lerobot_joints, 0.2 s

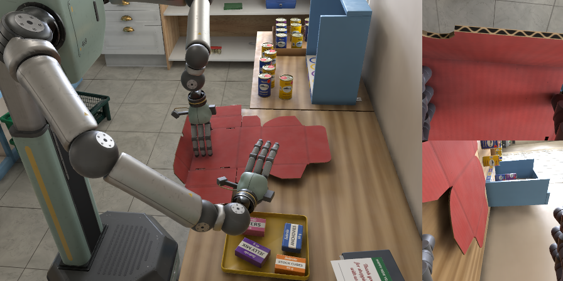R joints 55 44 -98 54 25 60 75, 651 -200 902, 30 95 -10, 3 10 99, 126, tips 0 -76 145, 23 74 147, 0 74 147, -23 74 147. L joints 82 18 -111 104 -68 -21 86, 444 48 816, 12 -1 -99, 0 100 -1, 126, tips 0 77 145, 23 -74 147, 0 -74 147, -23 -74 147. Torso joints 776. Base. Camera 647 -1095 1642, -13 80 -58, 99 12 -5
{"right_j1.pos": 55.1, "right_j2.pos": 43.8, "right_j3.pos": -97.8, "right_j4.pos": 54.1, "right_j5.pos": 25.0, "right_j6.pos": 59.9, "right_j7.pos": 75.0, "right_grip.pos": 100, "right_thumb_x.pos": 0.0, "right_thumb_y.pos": -75.7, "right_thumb_z.pos": 145.2, "right_index_x.pos": 23.0, "right_index_y.pos": 73.8, "right_index_z.pos": 146.7, "right_middle_x.pos": 0.0, "right_middle_y.pos": 73.8, "right_middle_z.pos": 146.7, "right_ring_x.pos": -23.0, "right_ring_y.pos": 73.8, "right_ring_z.pos": 146.7, "left_j1.pos": 81.7, "left_j2.pos": 17.6, "left_j3.pos": -111.3, "left_j4.pos": 104.4, "left_j5.pos": -67.7, "left_j6.pos": -20.6, "left_j7.pos": 85.8, "left_grip.pos": 100, "left_thumb_x.pos": 0.0, "left_thumb_y.pos": 76.6, "left_thumb_z.pos": 144.5, "left_index_x.pos": 23.0, "left_index_y.pos": -73.9, "left_index_z.pos": 146.6, "left_middle_x.pos": 0.0, "left_middle_y.pos": -74.2, "left_middle_z.pos": 146.5, "left_ring_x.pos": -23.0, "left_ring_y.pos": -74.2, "left_ring_z.pos": 146.5, "t1.pos": 776.2, "forward.pos": 0.0, "left.pos": 0.0, "turn_left.pos": 0.0}

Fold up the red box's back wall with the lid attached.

{"right_j1.pos": 54.3, "right_j2.pos": 42.6, "right_j3.pos": -97.0, "right_j4.pos": 52.0, "right_j5.pos": 24.9, "right_j6.pos": 60.7, "right_j7.pos": 74.9, "right_grip.pos": 100, "right_thumb_x.pos": 0.0, "right_thumb_y.pos": -76.0, "right_thumb_z.pos": 145.0, "right_index_x.pos": 23.0, "right_index_y.pos": 73.6, "right_index_z.pos": 146.8, "right_middle_x.pos": 0.0, "right_middle_y.pos": 73.6, "right_middle_z.pos": 146.8, "right_ring_x.pos": -23.0, "right_ring_y.pos": 73.6, "right_ring_z.pos": 146.8, "left_j1.pos": 81.0, "left_j2.pos": 17.2, "left_j3.pos": -113.0, "left_j4.pos": 107.3, "left_j5.pos": -67.1, "left_j6.pos": -28.4, "left_j7.pos": 89.1, "left_grip.pos": 100, "left_thumb_x.pos": 0.0, "left_thumb_y.pos": 75.0, "left_thumb_z.pos": 145.4, "left_index_x.pos": 23.0, "left_index_y.pos": -73.7, "left_index_z.pos": 147.0, "left_middle_x.pos": 0.0, "left_middle_y.pos": -74.2, "left_middle_z.pos": 146.6, "left_ring_x.pos": -23.0, "left_ring_y.pos": -74.2, "left_ring_z.pos": 146.6, "t1.pos": 775.7, "forward.pos": 0.1, "left.pos": 0.0, "turn_left.pos": 0.0}
